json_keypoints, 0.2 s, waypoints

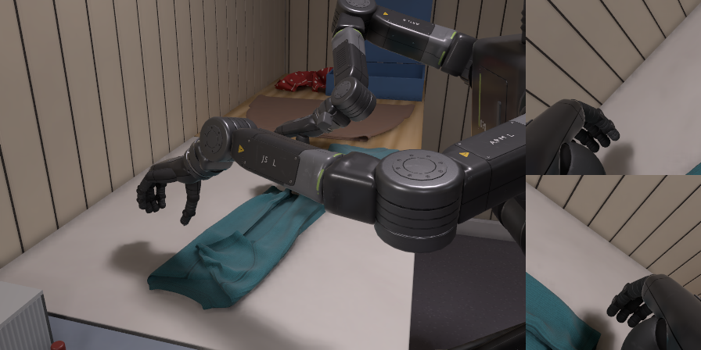R 500 -85 78, 22 -9 -97, 91 -33 23, 41, tips 15 20 124, 21 75 125, 4 76 125, -12 77 121, -28 79 109. L 689 159 81, 22 -9 -97, -86 45 -24, 46, tips 15 -16 125, 21 -77 126, 4 -77 126, -12 -77 122, -27 -80 109. Base. Camera 437 944 479, 10 -92 -38, -99 -10 -1
{"right": {"points": [474.0, -74.7, 194.2, 472.1, -75.1, 70.4, 527.6, -95.4, 84.6], "thumb": [15.3, 20.0, 123.9], "index": [21.0, 75.3, 124.7], "middle": [4.2, 76.4, 124.9], "ring": [-12.4, 77.3, 121.3], "little": [-28.0, 79.3, 109.1]}, "left": {"points": [662.4, 170.1, 197.6, 660.4, 174.0, 73.2, 716.9, 144.3, 88.8], "thumb": [15.4, -16.4, 124.8], "index": [20.8, -77.0, 125.6], "middle": [4.1, -77.2, 125.5], "ring": [-12.1, -77.3, 121.7], "little": [-27.3, -79.5, 109.2]}, "base": [0.0, 0.0, 0.000]}

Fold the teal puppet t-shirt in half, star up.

{"right": {"points": [464.7, -73.7, 194.4, 459.3, -74.3, 70.3, 519.8, -90.0, 84.2], "thumb": [15.3, 18.1, 124.2], "index": [21.0, 76.5, 125.2], "middle": [4.2, 76.2, 124.9], "ring": [-12.5, 77.0, 121.3], "little": [-28.0, 79.0, 109.1]}, "left": {"points": [656.7, 155.5, 201.2, 653.9, 162.2, 77.0, 707.1, 127.1, 91.1], "thumb": [15.2, -15.8, 124.8], "index": [20.8, -77.2, 125.6], "middle": [4.1, -77.0, 125.5], "ring": [-12.1, -77.0, 121.7], "little": [-27.6, -79.5, 109.8]}}
